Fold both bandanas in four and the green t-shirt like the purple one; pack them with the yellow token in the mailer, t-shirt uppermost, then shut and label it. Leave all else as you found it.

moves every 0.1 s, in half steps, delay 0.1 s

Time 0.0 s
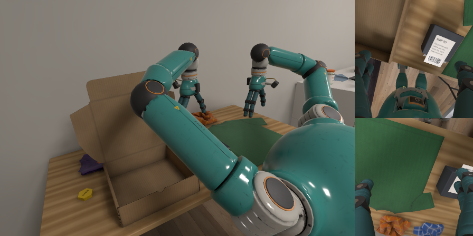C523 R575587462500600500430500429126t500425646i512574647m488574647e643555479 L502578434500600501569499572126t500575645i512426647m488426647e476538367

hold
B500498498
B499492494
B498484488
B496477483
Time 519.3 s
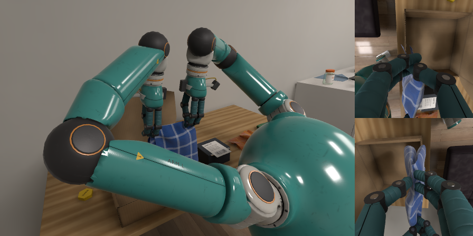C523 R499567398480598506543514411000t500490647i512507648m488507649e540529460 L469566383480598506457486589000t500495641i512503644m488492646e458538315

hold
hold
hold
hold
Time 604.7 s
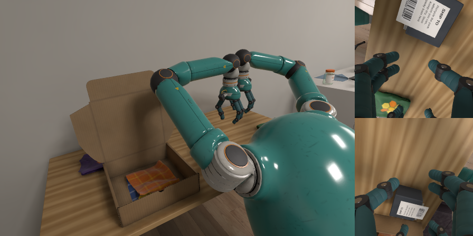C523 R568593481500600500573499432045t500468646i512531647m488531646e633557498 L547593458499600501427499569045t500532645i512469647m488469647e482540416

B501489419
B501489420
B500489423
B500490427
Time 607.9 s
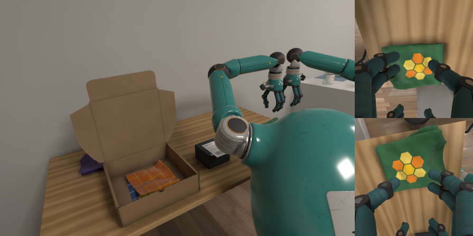C523 R635601509500600500536500407043t500469646i512530647m488530646e693563466 L607600497500600500463500593044t500531646i512470647m488470647e537549473

R492522552499494498500 L497522548499494498500
R492524555499492498500e467506518 L495526549499494498500
R492526555500492500500 L495530549499494498500
R493528554500492500500 L496532546499494498500
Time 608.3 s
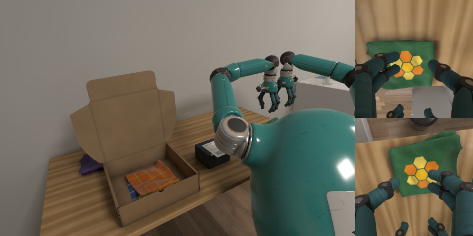C523 R634606520501600498541498409043t500469646i512530647m488530646e686565470 L606606507500600498459502591044t500531646i512470647m488470647e539554475

R493534550500494500500 L497534543499494498500
R493538545499494498500 L496536539500494500500
R494538538499492498500 L495538528500494500500
R493540529500492500500 L497538520499494498500
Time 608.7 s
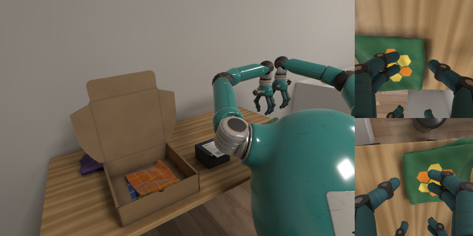C523 R633613530501600497546496411043t500469646i512530647m488530646e678569475 L605613516501600497455503589044t500531646i512470647m488470647e542559477

R496544521500496500500 L496542514
R496546514499498498500 L499546510499500498500
R498546508499498498500 L499546507
R498546508 L498542505
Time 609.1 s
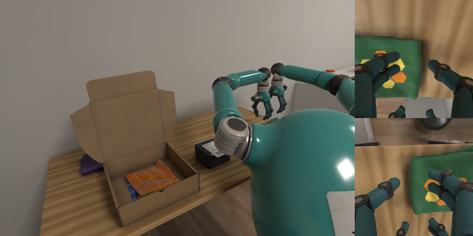C523 R632623534502600496549495413043t500469646i512530647m488530646e674574477 L604623519502600496453504588044t500531646i512470647m488470647e542565479

R498538505 L499534503498500501500
R499532503500498500500e502506499 L500528500
R500520500e502500499 L500520500499500498500
R500512500e499504503 L500512500
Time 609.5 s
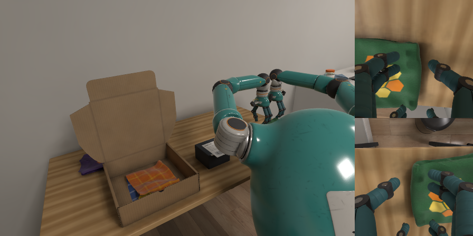C523 R632630535502600496550495413043t500469646i512530647m488530646e674577478 L604630519502600495453505588044t500531646i512470647m488470647e542569480

R500508500 L498506501
hold
hold
hold
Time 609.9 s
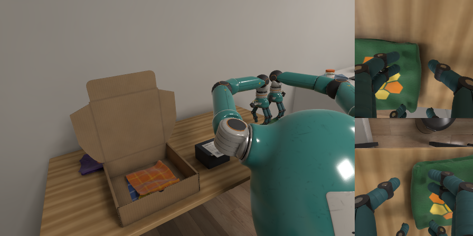C523 R632631535502600496550495414043t500469646i512530647m488530646e674578478 L604631520503600495453505588044t500531646i512470647m488470647e541570480

hold
hold
hold
L500502500
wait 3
R499506498 L500506500
R499518498 L501518497
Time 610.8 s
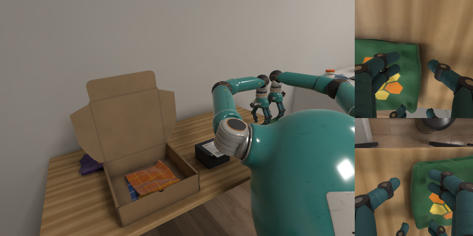C523 R632631535502600496550495413043t500469646i512530647m488530646e674578478 L604631520503600495453505588044t500531646i512470647m488470647e541570480

R500528500 L501528497
R500530500 L502532499
R500524500 L500526500
R502516499 L500516500
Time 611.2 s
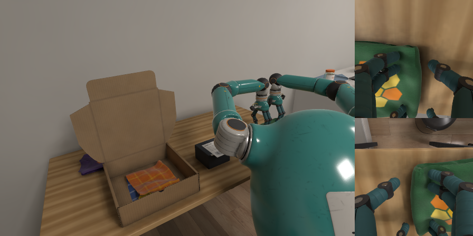C523 R631636535502600496550495413043t500469646i512530647m488530646e675581478 L604636519503600495453505588044t500531646i512470647m488470647e541573481

L500510500
R500506500
L500508500m500499501
Rm500501501 L500506500m500498501
Ri500502501
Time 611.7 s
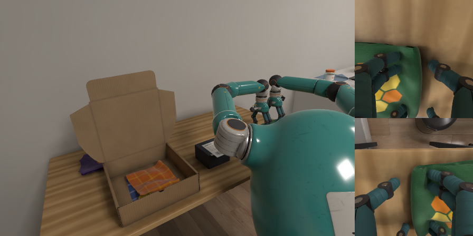C523 R632638535502600496550495413042t500469646i512529646m488529646e675582478 L604637519503600495454506588043t500531646i512471646m488471646e541573481

Rm500502501 Li500499501
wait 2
Lm500497501
Ri500502500
Li500498501
Rt500503500i500498500m500497500 Lt500497500i500502501m500501501
R502506499t500505500i500496501m500495500 Lt500495500i500505500m500504500
R503506496t500505500m500495500 L501506497t500495500i500505500m500504500
R503506496t500505500i500496500m500495500 L503506496t500495500i500505500m500505500
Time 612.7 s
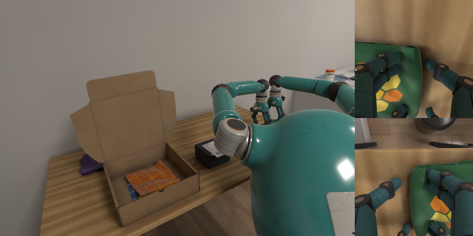C523 R632638535502600496550495414037t500473646i512527646m488527647e675582478 L605637519503600495454506588038t500528646i512473647m488473646e541573481

R503506496t500505500i500495500m500495500 L501506497t500495500i500505500
R503506498t500505500i500495500m500495500 L501506497t500495500i500505500m500504501
R503504498t500505500m500495500 L502506499t500495500i500505500m500504501
R503504496t500505500i500496500m500495500 L502506499t500495500i500505500m500504500
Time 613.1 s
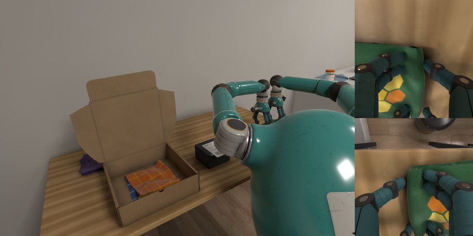C523 R632638534502600495550495414026t500479645i512522646m488522646e676582477 L605637518503600495453506588028t500522646i512477646m488477646e541573481

Rt500505500i500496500m500495500 L501506497t500495500i500505500m500505500
R502506499t500505500i500496500m500495500 L501506497t500495500i500505500m500505500
R503506496t500505500i500496501m500495500 L501506497t500495500i500505500m500504500
R503504496t500505500m500495500 L502506499t500495500i500505500m500505500
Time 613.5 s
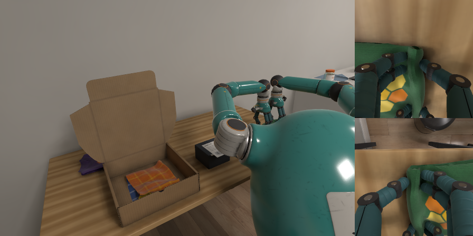C523 R633638533502600496550495414016t500484646i512518646m488518647e677582477 L606637517503600495454506588018t500517646i512482647m488481646e541573481

R503506498t500505500i500496500m500495500 L502506499t500495500i500505500
R503506498t500506500i500495500m500495500 L501506497t500494500i500505500m500505500
R503506496t500506500i500495500m500495500 L501506497t500494500i500505500m500505500
R503506496t500507499i500495500m500494500 L501506497t500493499i500506500m500505500
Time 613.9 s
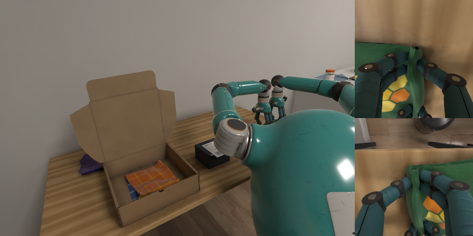C523 R633638532502600496550495414008t500488647i512515647m488514647e678581477 L606637516503600495453506588010t500512646i512485647m488485647e541573481

R503506498t500502499i500495500m500494500 L501506497t500495499i500506500m500505500
Ri500494499m500493499 Lt500498499i500506500m500506500
Ri500494500m500492499 L500508500i500502499m500506500
Ri500494500m500497499 L500508500m500507499
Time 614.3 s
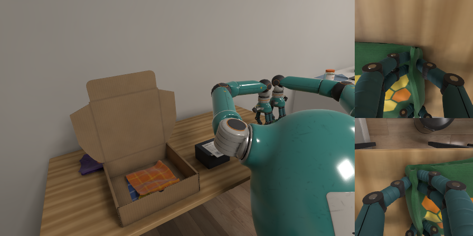C523 R633638531502600496550495414007t500487647i512512647m488511648e679581476 L606636515503600495453505588007t500512647i512488648m488488648e541572481

Ri500493499 Lt500491497i500507498m500505498
Rt500509496i500494497m500493497 Lt500481491i500515494m500513494
Rt500520490i500487493m500484493 Lt500472484i500522490m500520490
Rt500528484i500480489m500477489 Lt500470481i500524488m500522488
R500506500t500529482i500478488m500475487 Lt500471482
Rt500529483i500478489 Lm500522489
R501506502
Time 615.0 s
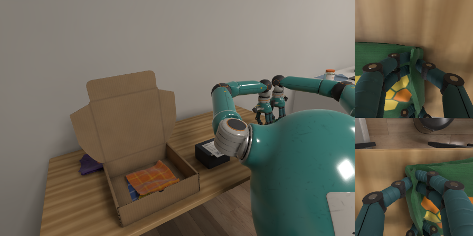C523 R634638531502600496550495414001t500490645i512509646m488509647e679581476 L606637515503600495454505588002t500509646i512489647m488490646e541572481

Rm500476488
hold
R502502499 L498502501
R502498499 L500498500501500502500
R502490499500502500500 L502490499
R503480496503502501500 L501480497504500503500
R504474495503502501500 L503476496
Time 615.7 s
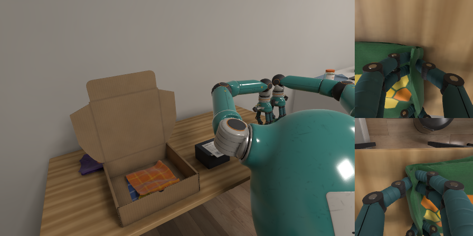C523 R634636531502600496549495413001t500490645i512509646m488508647e680581476 L607635515502600496454505588002t500509646i512490647m488490646e541572480

R504474495503502501500 L503474496504500503500
R502476495501502502500 L503474496
R502474495501502502500 L501474497501502502500
R502474495503502501500 L501476497503502501500
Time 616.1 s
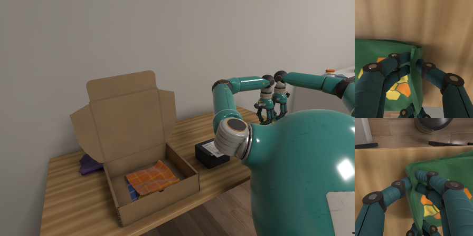C523 R634630530501600498548497412001t500490645i512509646m488508647e682579475 L607629514501600498454502589002t500509646i512490647m488490646e542568480

R503476496503502501500 L503476496504502503500
R503480496503502501500 L503482496
R501486497501502502500 L502488499
hold
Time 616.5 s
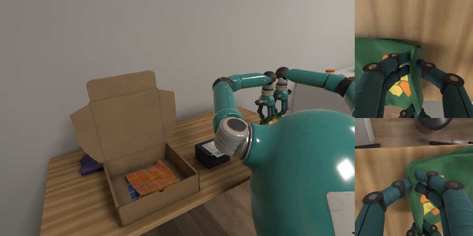C523 R635626529500600500547500412001t500490645i512508646m488508647e684576474 L607625514499600500455500589002t500509646i512490647m488490646e542565479

hold
L500500500
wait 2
R502498499 L502498499
R503496496 L503494496
R504490495 L502490495
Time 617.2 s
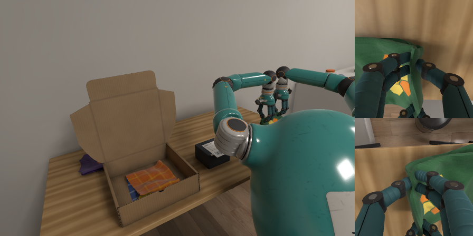C523 R635625529500600499547499412001t500490645i512508646m488508647e684576474 L608624514499600500455500589002t500509646i512490647m488490646e542565479

R503486494502500499500e507486496 L503486494503500501500
R504482491 L504482491
R507478487503500501500 L505478488503498501500
R507474484 L507476487
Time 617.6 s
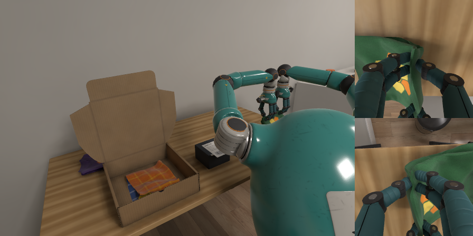C523 R636622527500600501547500412001t500490645i512508646m488508647e685574473 L608621512499600501455499589002t500509646i512490647m488490646e543562478

R507468484503500501500 L508468486502500499500
R509466483 L509466483502500499500
R508466482502500499500 L506466483503498501500
R508466482503500501500 L507466484503498501500
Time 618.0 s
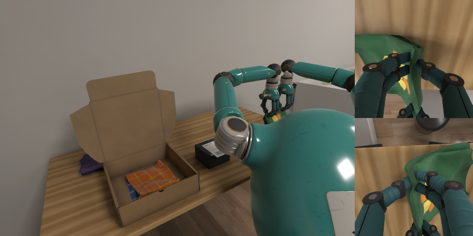C523 R638615524500600502547502412001t500490646i512508646m488508647e689571471 L610614509499600502454498589002t500509646i512490647m488490646e543559477

R508464482 L507466484503500501500
R509464483503500501500 L507466484503500501500
R507466484 L507464484
R509466483502500499500e511480487 L507466484502500499500
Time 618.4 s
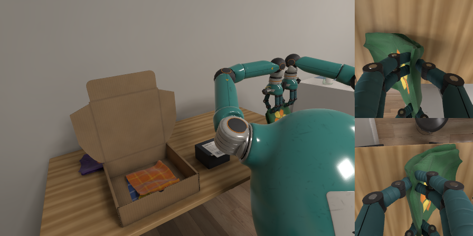C523 R639607520499600505547505412001t500490646i512508646m488508647e692568468 L612607505499600504453496588002t500509646i512490647m488490646e544554475

R508466482502500499500e509480488 L507466484504500500500
R506464483503500501500e509480488 L507464484
R506464483503502501500 L506464483503500501500
R506464483504502500500 L506464483504502500500
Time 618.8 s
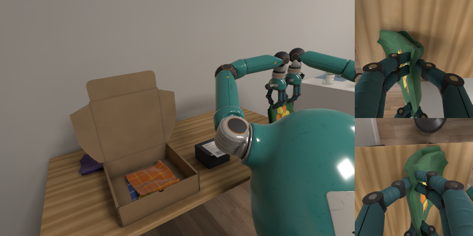C523 R641599516499600507547506412001t500490646i512508646m488508647e694564466 L613599502499600507453494588002t500509646i512490647m488490646e544550473

R506466483504502500500 L505466484
R504464482 L505464484503502501500
R504464482503502501500 L503464485503502501500
R504464482 L503464485504502500500
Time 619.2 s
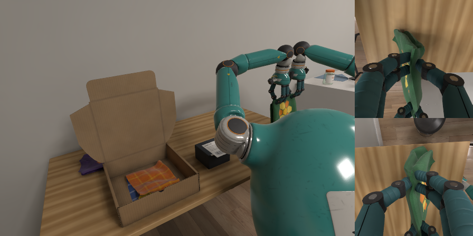C523 R642592512499600509545508411001t500490646i512508646m488508647e696561463 L614592498499600509455491589002t500509646i512490647m488490646e545546471

R504464482504502500500 L503464485504502500500
R502466483e503472485 L501464486504502500500
R500466484503502501500e503464480 L499466487503502501500
R498464485504504500500 L495466487503504501500
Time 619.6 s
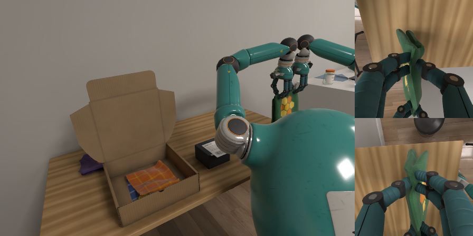C523 R642584509500599512544511411001t500490646i512508646m488508647e697557461 L615584495499599512456489589002t500509646i512490647m488490646e545541468

R497466483504506500500 L495464487504504500500
R494468481504506500500e499478489 L492466486505504502500
R492468482503506501500e498472485 L489468485505506502500
R492470482503504501500e497474486 L489470488
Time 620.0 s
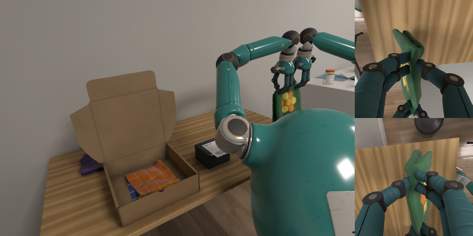C523 R641577505500599515541514410001t500490646i512508646m488508647e697551458 L613576492499599515459486590002t500509646i512490647m488490646e544537466

R492476486503504501500 L488474491503504501500
R491482489 L491480491503504501500
R493486492502502499500 L493486492
R496490493502502499500 L495490496500502500500
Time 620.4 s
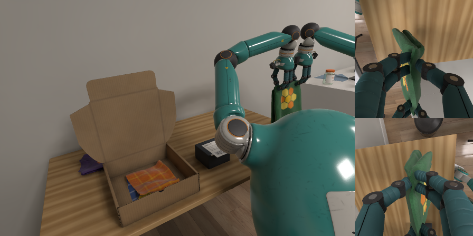C523 R640572502500599517538516409001t500490646i512508646m488508647e696547456 L611571490500598517462484591002t500509646i512490647m488490646e542535464

R498494497 L496492497
R499496498
hold
R500500500
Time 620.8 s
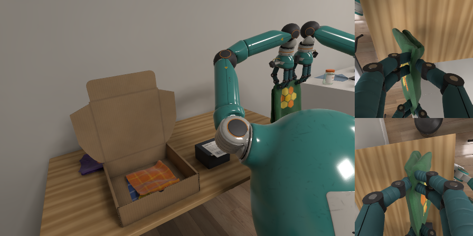C523 R639571501500598517538516409001t500490646i512508646m488508647e695546456 L611570490500598517462484591002t500509646i512490647m488490646e541534464

hold
hold
hold
hold
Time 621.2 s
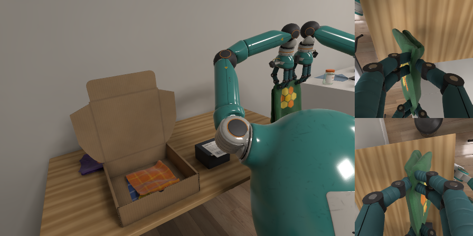C523 R639571501500598517538516409001t500490646i512508646m488508647e695546456 L611570490500598517462484591002t500509646i512490647m488490646e541534464

hold
hold
L500500500502500499500
hold
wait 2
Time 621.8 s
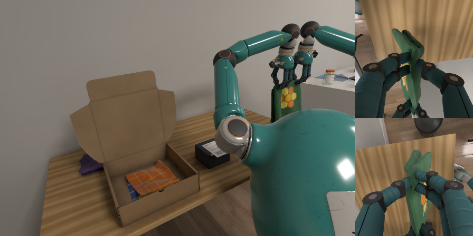C523 R639571501500598517538516409001t500490646i512508646m488508647e695546456 L611570490500598518462483591002t500509646i512490647m488490646e541534464

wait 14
R496498497500502500500 L496498497500502500500
R493494492501504502500 L493494495
R484488484501506502500 L483490491501504502500
R478484478501508502500 L476484486501508502500
R472480470501508502500 L467480482501510502500
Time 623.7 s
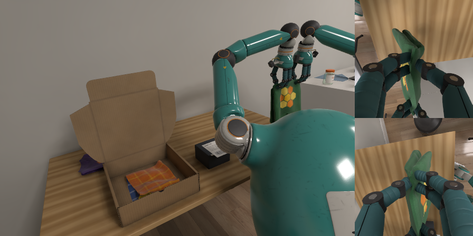C523 R638570500500598518535517408001t500490646i512508646m488508647e695546456 L609569489500598518464483592002t500509646i512490647m488490646e539534463

R467478466501510502500 L461478478502512503500
R463478463502512503500 L459478479502512503500
R462480464500512504500 L461480478499512503500e461486487
R463482466500512504500 L461482478499512503500e461488487
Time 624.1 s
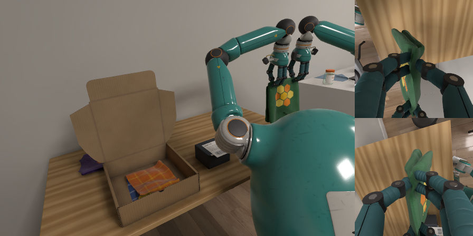C523 R631565493500598519528518406001t500490646i512508646m488507647e691542456 L601565485500598519472481594002t500509646i512490647m488490646e532532462

R463484466501514502500 L458484478502512503500
R462486464501514502500 L458486478500514504500
R460488465500516504500e476476495 L459486479500516504500
R460488465500516504500 L458488482500516504500
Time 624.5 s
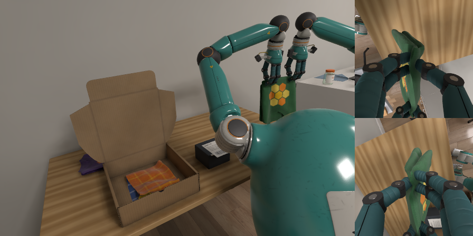C523 R622562485500598520518519404001t500490646i512507646m488507647e686538456 L592561480500598520482481596002t500509645i512490647m488490646e523530460

R460488465500516504500 L458488482500516504500
R458490466500516504500 L456488483500516504500
R458490466500516504500 L456490483500516504500
R457492464500516504500 L457492485500516504500
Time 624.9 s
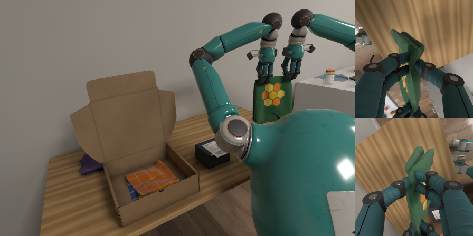C523 R613559478499598520506520402000t500490646i512507646m488507647e681533455 L583559476499598520494480598002t500509645i512490647m488490646e515530458

R458492466500516504500 L456492486500516504500
R463494470500516504500e472478491 L461492487500516504500
R469496476501512502500e476480490 L467496491500512504500
R480498484501508502500 L478498494499508503500
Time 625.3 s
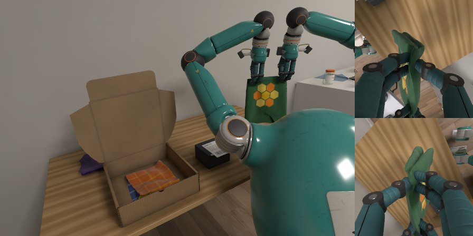C523 R604558471498598521493520402000t500490646i512507646m488507647e674528454 L574557473499598521506479598002t500509645i512490647m488490646e508531456

R488498491 L486500496
R495500496498502501500 L495500498500502500500
hold
R500500500
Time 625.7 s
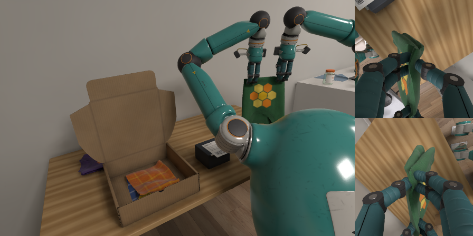C523 R601557469498598521489521403000t500490646i512507646m488507647e672527453 L571557472498598521510479597002t500508645i512490647m488490646e505532455

hold
hold
hold
hold
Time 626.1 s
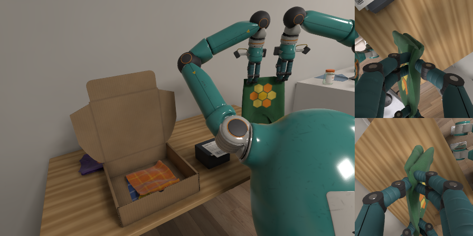C523 R601557469499598520489520403000t500490646i512507646m488507647e671527453 L571557472498598521510479597002t500508645i512490647m488490646e505532455

hold
hold
hold
hold
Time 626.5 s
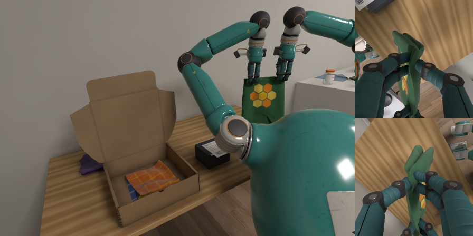C523 R601557469498598520489520403000t500490646i512507646m488507647e671527453 L571557472498598521510479597002t500508645i512490647m488490646e505532455

hold
hold
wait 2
B500501503
B500501510
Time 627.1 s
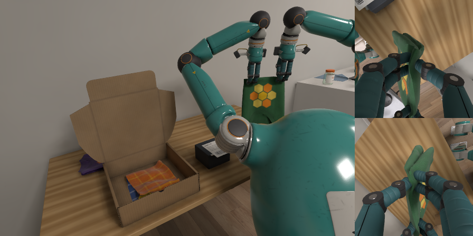C523 R601557469498598520490520403000t500490646i512507646m488507647e672527453 L571557472498598521510479597002t500508645i512490647m488490646e505532455

B500503519
B500504530
B500506540
B499507550
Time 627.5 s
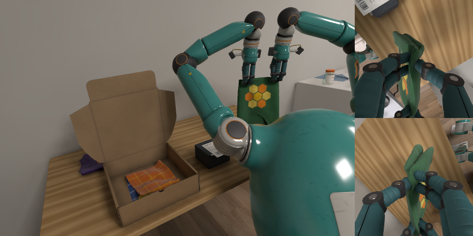C523 R594557469497598520496520402000t500490646i512507646m488507647e666527457 L563557470497598521504479598002t500508645i512490647m488490646e500532450

B499508558
B499509565
B499510570
B499511574
